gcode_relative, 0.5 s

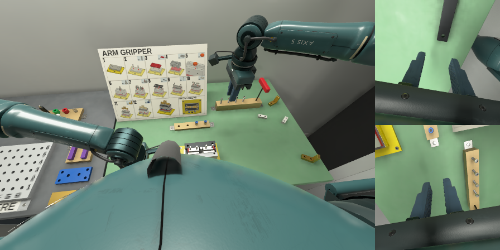R 479 -209 182, 0 0 -100, 100 0 0, 20. L 261 109 66, 0 1 -100, -100 -6 0, 40. Base. Head -6 55. Camera 101 -8 559, 57 -6 -82, -11 -99 0

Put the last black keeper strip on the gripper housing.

T2 G91 G1 X-5.4 Y8.4 Z-25.4 A-0.1 B-0.1 C0.9 S40.2
